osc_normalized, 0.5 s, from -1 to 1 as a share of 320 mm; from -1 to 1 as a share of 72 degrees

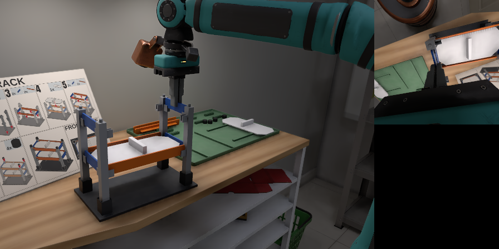R 547 -101 225, 0 0 -100, 49 87 0, 3. Camera 220 653 446, 34 -88 -33, -93 -38 4

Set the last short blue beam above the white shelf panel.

[0.001, 0.000, -0.010, 0.000, 0.000, 0.000, 1.00]
